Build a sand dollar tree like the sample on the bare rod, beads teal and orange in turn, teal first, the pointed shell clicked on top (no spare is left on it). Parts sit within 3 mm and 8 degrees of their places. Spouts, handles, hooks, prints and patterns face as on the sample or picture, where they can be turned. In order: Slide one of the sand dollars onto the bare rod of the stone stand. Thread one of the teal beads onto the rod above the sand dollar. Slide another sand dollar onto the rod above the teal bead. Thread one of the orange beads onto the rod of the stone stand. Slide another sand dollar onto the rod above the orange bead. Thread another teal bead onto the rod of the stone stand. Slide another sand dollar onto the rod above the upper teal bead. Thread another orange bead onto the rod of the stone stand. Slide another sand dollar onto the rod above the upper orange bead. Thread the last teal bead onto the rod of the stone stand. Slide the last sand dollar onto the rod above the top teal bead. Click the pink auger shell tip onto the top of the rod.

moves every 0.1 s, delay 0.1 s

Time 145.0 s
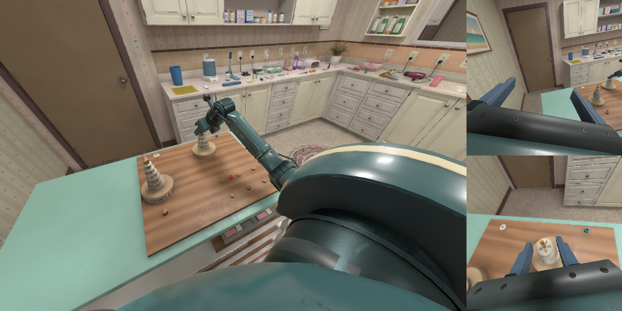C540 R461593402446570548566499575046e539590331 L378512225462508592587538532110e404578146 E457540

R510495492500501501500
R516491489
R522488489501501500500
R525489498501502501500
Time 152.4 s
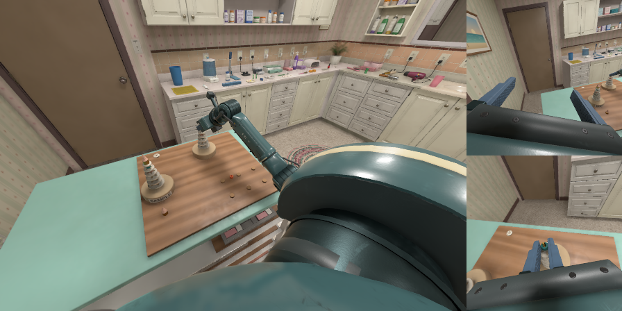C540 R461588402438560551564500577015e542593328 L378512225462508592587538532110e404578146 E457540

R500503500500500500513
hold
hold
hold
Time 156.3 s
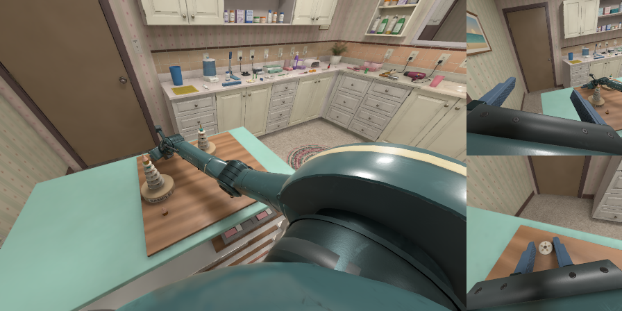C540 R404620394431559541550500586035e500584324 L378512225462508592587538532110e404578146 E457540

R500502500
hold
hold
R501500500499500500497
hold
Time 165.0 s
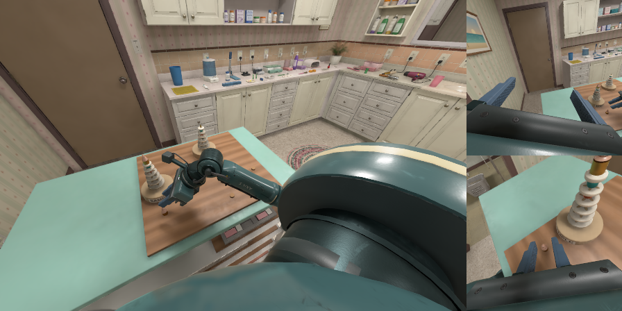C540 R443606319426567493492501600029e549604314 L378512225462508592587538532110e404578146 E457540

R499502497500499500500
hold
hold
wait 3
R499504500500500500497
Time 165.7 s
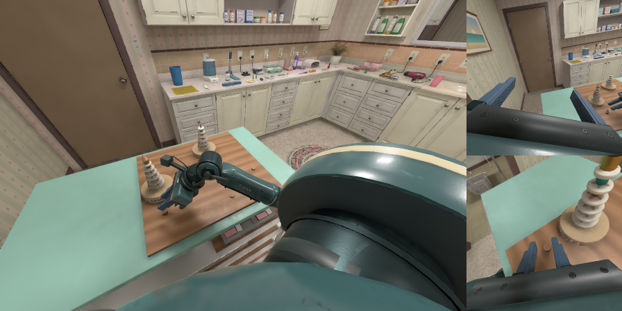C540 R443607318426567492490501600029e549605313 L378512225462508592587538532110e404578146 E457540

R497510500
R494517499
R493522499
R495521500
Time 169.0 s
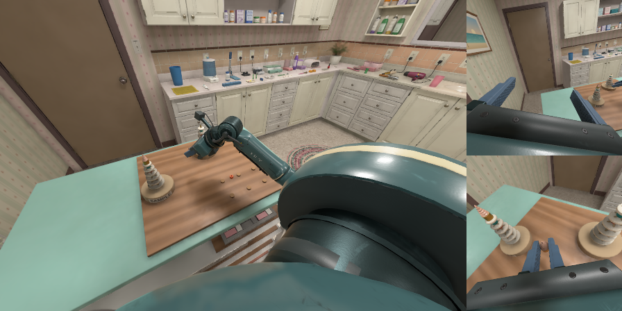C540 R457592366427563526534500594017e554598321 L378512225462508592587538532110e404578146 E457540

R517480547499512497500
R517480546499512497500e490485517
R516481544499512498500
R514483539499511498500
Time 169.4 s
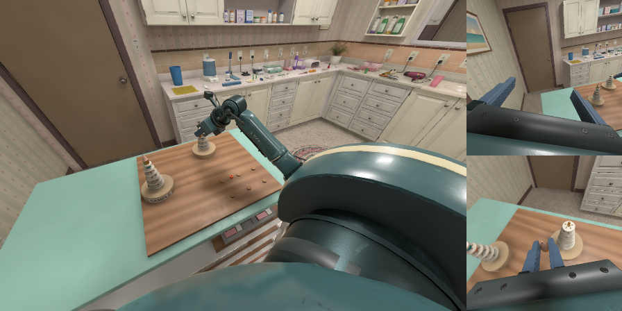C540 R464583386435566537550501586017e551590329 L378512225462508592587538532110e404578146 E457540

R511488528500508498500
R506493517500504499500
R503497508500502500500
R501498503
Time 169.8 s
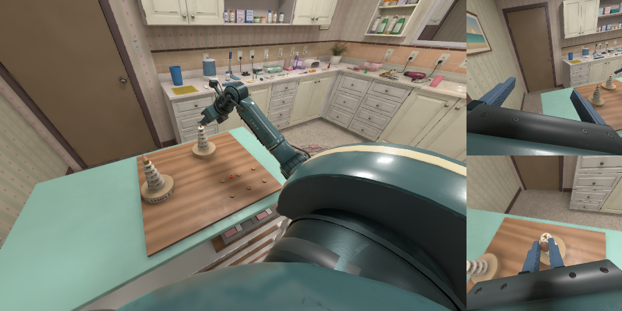C540 R468579397440568543558500581017e548585334 L378512225462508592587538532110e404578146 E457540

R500500501501501500500
R500500501
hold
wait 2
R494501503
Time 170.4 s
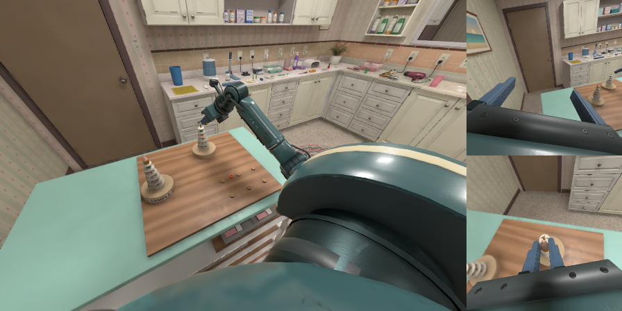C540 R468578398441567544559500580017e548585334 L378512225462508592587538532110e404578146 E457540

R488502507
R485502510
R486504509
R491505506
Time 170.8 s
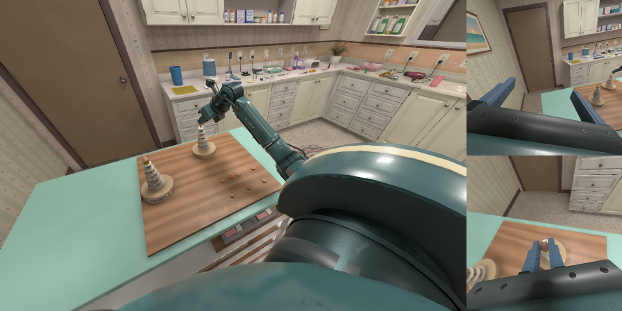C540 R463579401441567544559500580017e543583336 L378512225462508592587538532110e404578146 E457540

R497507502
R500507500
R500507500
hold
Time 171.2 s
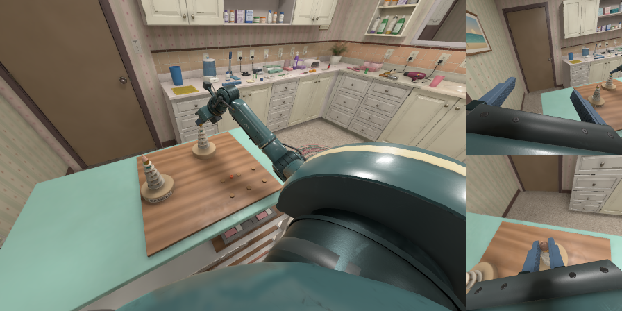C540 R461582402440567544559500581017e542584335 L378512225462508592587538532110e404578146 E457540

hold
hold
R500504500499500500493
R500506500
R500508500
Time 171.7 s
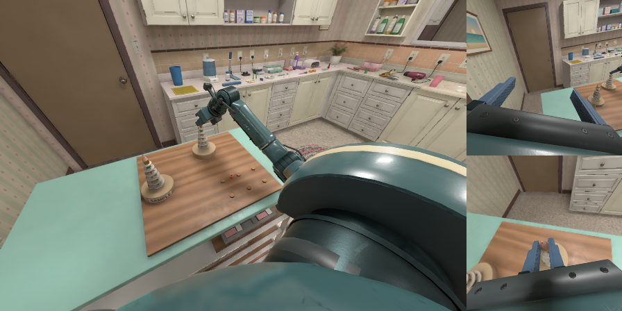C540 R461583402440567544559500580016e542585335 L378512225462507592587538532110e404578146 E457540

R500509500
R500510501
R500512501
R500513501
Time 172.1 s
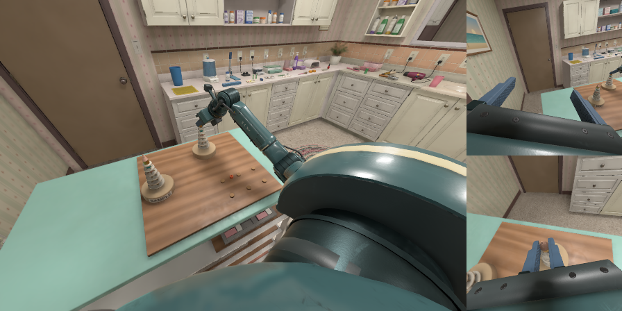C540 R461583402439566545559500581016e543585335 L378512225462507592587538533110e404578147 E457540

R500514501
hold
R500514501
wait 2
R500515501
R499516501
R499518501
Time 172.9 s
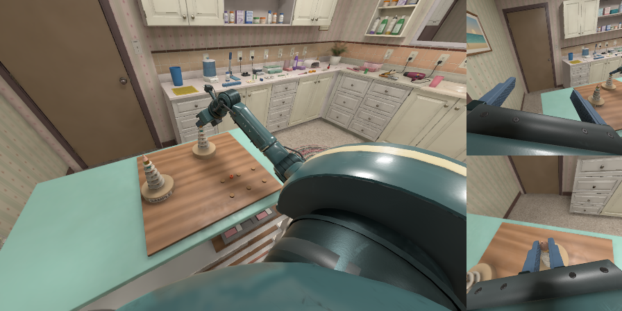C540 R461583403439565545559500581016e543586335 L378512225462507592587538533110e404578147 E457540

Re496505497
R499517501
hold
hold
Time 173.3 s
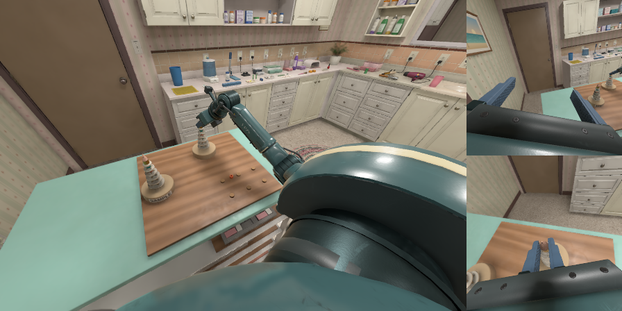C540 R461585402439565545559500581016e543587334 L378512225462507592587538533110e404578147 E457540

R500510501
R500506500
R500502500
R500499500
hold
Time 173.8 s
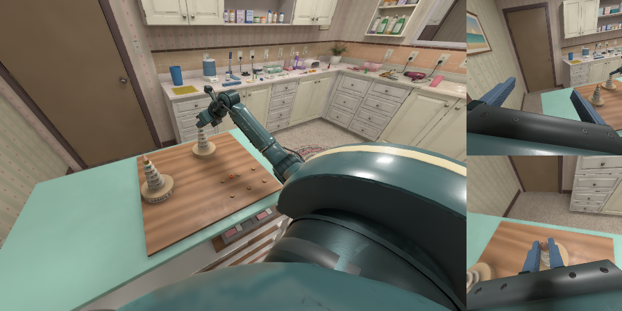C540 R461585402440567544559500581016e542586334 L378512225462508592587538532110e404578146 E457540

hold
hold
R500498500
R501497500
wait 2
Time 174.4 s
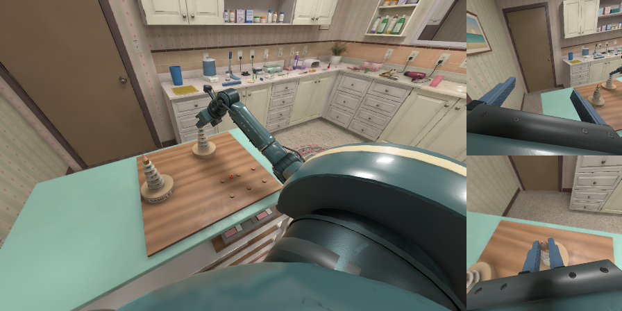C540 R461585402440568544559500581016e542585334 L378512225462508592587538532110e404578146 E457540

hold
hold
R500498500501500500519
hold
hold
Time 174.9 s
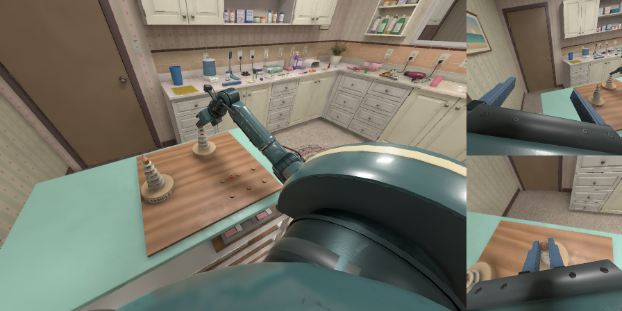C540 R461584402440567544559500580020e542585334 L378512225462508592587538532110e404578146 E457540

hold
hold
hold
R502499499
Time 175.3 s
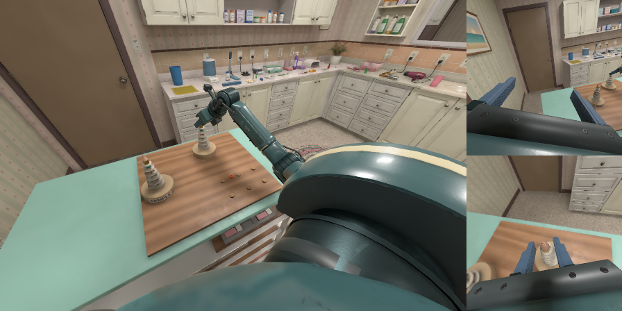C540 R461584402440567544559500581035e542585334 L378512225462508592587538532110e404578146 E457540

R504496497
R507491494500500500534
R511487492
R515485490
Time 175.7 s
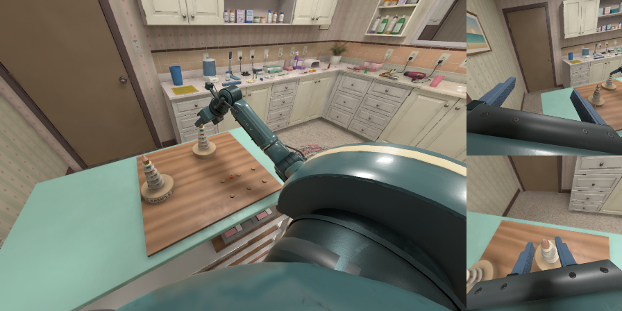C540 R465580400441567544559499580050e545585335 L378512225462508592587538532110e404578146 E457540

R517483487
R519482485
R521481485
R518484487e511498499
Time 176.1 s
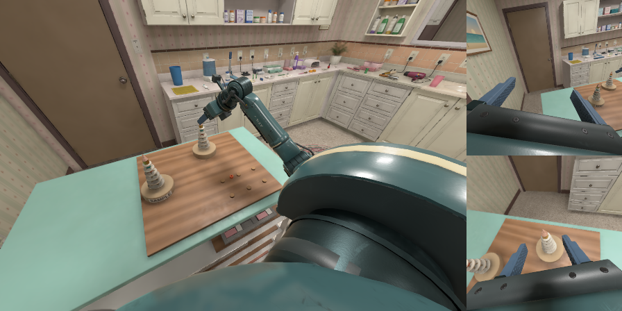C540 R473572394441567544559499580069e552583334 L378512225462508592587538532110e404578146 E457540

R512489491
R506495495
hold
hold
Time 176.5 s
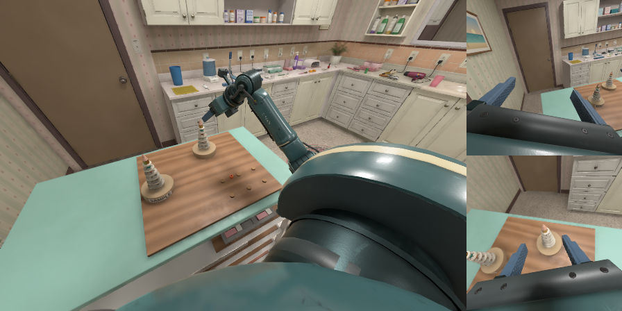C540 R477569391441567544559499580069e554583334 L378512225462508592587538532110e404578146 E457540

R500500500
hold
hold
hold
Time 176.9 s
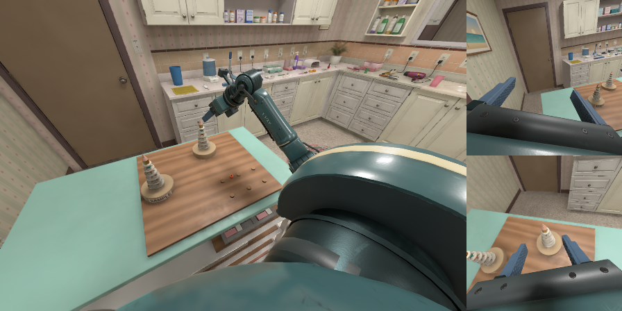C540 R477569391441567544559500580069e554583334 L378512225462508592587538532110e404578146 E457540

hold
hold
hold
hold
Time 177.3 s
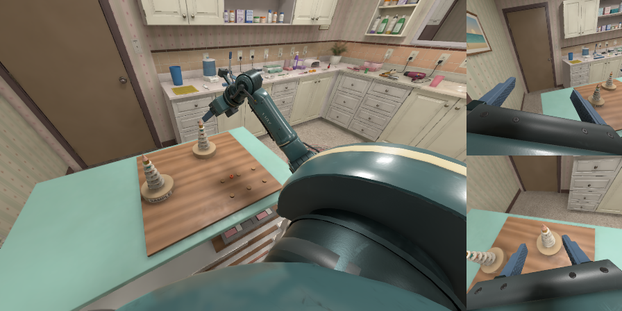C540 R477569391441567544559500580069e554583334 L378512225462508592587538532110e404578146 E457540

done
